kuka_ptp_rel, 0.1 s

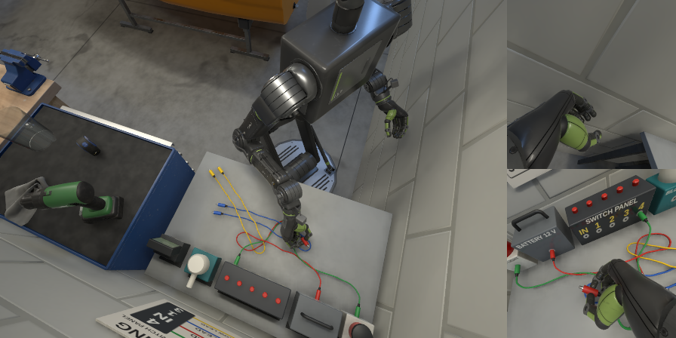R joints -25 13 19 130 5 -72 108, 354 -371 56, 69 31 -65, -1 -90 -43, 2, tips 17 34 106, 18 57 108, 6 45 62, -10 44 56, -22 42 50. L joints -55 14 -2 137 -9 -20 100, 274 185 80, 61 -66 -45, -66 -73 18, 27, tips 15 -26 124, 21 -68 126, 4 -68 126, -12 -68 122, -28 -71 109. Torso joints 475. Base. Camera 345 -519 954, -34 19 -92, 62 78 -7

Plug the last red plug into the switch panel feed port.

R: PTP_REL {A1 1.00, A2 0.17, A3 0.23, A4 -0.71, A5 -0.25, A6 -1.66, A7 3.51}
R: GRIP(0.0)
L: PTP_REL {A1 -0.04, A2 -0.04, A3 0.00, A4 -0.06, A5 -0.03, A6 0.11, A7 -0.01}
L: GRIP(26.9)
